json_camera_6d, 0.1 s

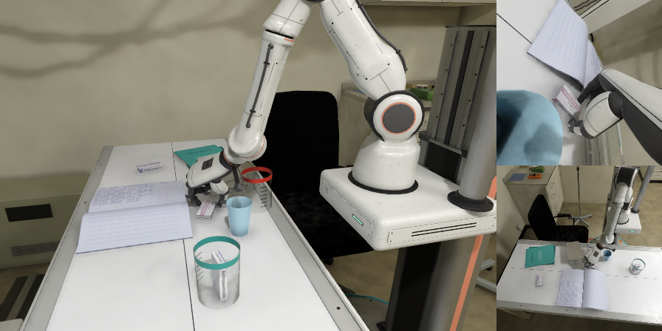R -126 117 1110, 4 66 75, -99 -4 9, 31, tips 21 30 176, 21 103 178, 9 62 105, -14 57 94, -30 55 84. Camera 540, 0 -93 -37
{"arm": {"position": [-0.126, 0.117, 1.110], "rotation": [-0.094, 0.750, -0.654, -0.995, -0.045, 0.092], "gripper": 0.031, "thumb": [0.021, 0.030, 0.176], "index": [0.021, 0.103, 0.178], "middle": [0.009, 0.062, 0.105], "ring": [-0.014, 0.057, 0.094], "little": [-0.030, 0.055, 0.084]}}

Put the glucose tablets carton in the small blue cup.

{"arm": {"position": [-0.126, 0.117, 1.109], "rotation": [-0.095, 0.750, -0.654, -0.995, -0.048, 0.091], "gripper": 0.026, "thumb": [0.021, 0.034, 0.176], "index": [0.021, 0.098, 0.178], "middle": [0.009, 0.062, 0.105], "ring": [-0.014, 0.057, 0.093], "little": [-0.030, 0.056, 0.084]}}
